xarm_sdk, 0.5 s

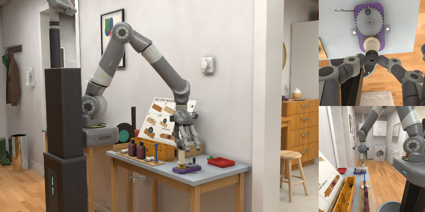R 401 -278 142, 0 0 -100, -17 -98 0, 20, tips 0 -23 176, 30 99 174, 0 20 178, -30 98 175. Camera -768 -1559 501, 62 78 -9, 78 -63 -1
arm.set_servo_cartesian([401.4, -277.6, 142.0, 180.0, 0.2, -9.9])
arm.set_gripper_position(110)
arm.move_thumb(0.0, -22.7, 175.6)
arm.move_index(30.3, 99.1, 174.5)
arm.move_middle(0.0, 20.2, 178.1)
arm.move_ring(-30.3, 98.4, 174.8)

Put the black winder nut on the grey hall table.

arm.set_servo_cartesian([402.7, -276.6, 142.1, 180.0, -0.2, 49.7])
arm.set_gripper_position(26)
arm.move_thumb(0.0, -16.9, 173.7)
arm.move_index(30.3, 95.8, 175.7)
arm.move_middle(0.0, 10.8, 174.8)
arm.move_ring(-30.3, 94.4, 176.8)
